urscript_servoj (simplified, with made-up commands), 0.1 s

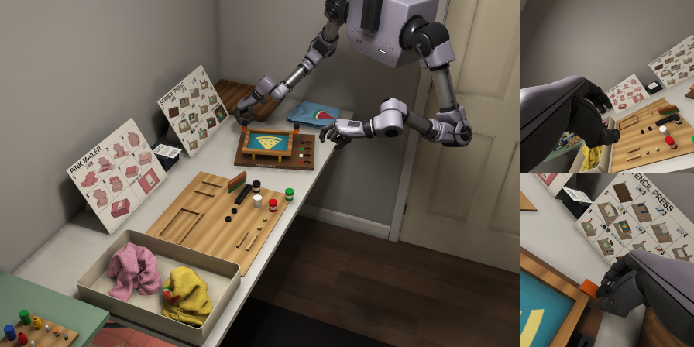R joints -29 33 88 -6 -37 68, 289 -538 99, 0 1 -100, 75 -66 -1, 22, tips 14 28 124, 22 65 126, 5 65 125, -12 43 56, -28 40 51. L joints -9 30 136 64 -57 -25, 434 181 411, 35 -41 -84, -54 65 -54, 40, tips 15 -19 124, 23 -74 126, 5 -74 125, -11 -40 66, -27 -38 59. Torso joints 763. Base. Camera 1602 1328 1450, -49 -65 -59, -80 60 1
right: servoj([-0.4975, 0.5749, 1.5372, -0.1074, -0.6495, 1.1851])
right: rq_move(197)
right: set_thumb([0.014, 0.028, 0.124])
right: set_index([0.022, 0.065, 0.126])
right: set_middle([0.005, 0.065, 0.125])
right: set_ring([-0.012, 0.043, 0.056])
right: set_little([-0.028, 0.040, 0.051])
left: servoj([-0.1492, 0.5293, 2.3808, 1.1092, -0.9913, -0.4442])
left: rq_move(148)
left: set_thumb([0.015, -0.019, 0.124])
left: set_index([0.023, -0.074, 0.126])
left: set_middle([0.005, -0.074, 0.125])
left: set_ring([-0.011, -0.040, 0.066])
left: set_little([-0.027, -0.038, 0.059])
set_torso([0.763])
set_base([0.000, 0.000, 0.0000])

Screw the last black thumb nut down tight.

right: servoj([-0.3625, 0.4578, 1.5126, -0.2488, -1.0489, 1.5811])
right: rq_move(236)
right: set_thumb([0.016, 0.042, 0.121])
right: set_index([0.021, 0.058, 0.124])
right: set_middle([0.005, 0.059, 0.123])
right: set_ring([-0.012, 0.042, 0.056])
right: set_little([-0.027, 0.040, 0.051])
left: servoj([-0.1482, 0.5288, 2.3802, 1.1101, -0.9922, -0.4443])
left: rq_move(149)
left: set_thumb([0.015, -0.020, 0.124])
left: set_ring([-0.012, -0.040, 0.066])
set_base([0.000, 0.000, -0.0001])
